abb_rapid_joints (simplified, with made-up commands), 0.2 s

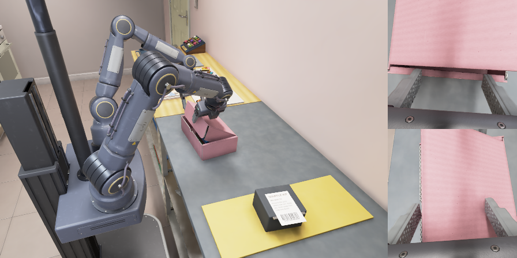R joints -28 34 -7 91 21 54 -85, 461 47 134, -5 55 -83, 100 9 0, 85. L joints 8 23 3 98 5 57 -94, 466 192 90, 4 -43 -90, -100 -8 0, 80. Torso joints 466. Base. Camera 135 -818 708, 25 79 -56, 95 -31 0
T_ROB_R: MoveAbsJ [-27.5,34.2,-7.1,91.0,21.5,54.5,-85.5], v10, fine, tool0;
T_ROB_R: g_MoveTo 84.8;
T_ROB_L: MoveAbsJ [8.2,23.3,3.3,98.5,5.3,56.7,-93.7], v10, fine, tool0;
T_ROB_L: g_MoveTo 79.6;
Set_torso [466.4];
Set_base [0.0,0.0,0.0];

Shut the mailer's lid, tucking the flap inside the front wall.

T_ROB_R: MoveAbsJ [-28.2,35.3,-7.8,91.5,21.1,53.3,-85.6], v60, fine, tool0;
T_ROB_R: g_MoveTo 84.0;
T_ROB_L: MoveAbsJ [8.0,23.8,3.0,99.4,4.6,54.9,-93.8], v30, fine, tool0;
T_ROB_L: g_MoveTo 79.7;
Set_torso [465.3];
Set_base [0.1,0.0,0.0];
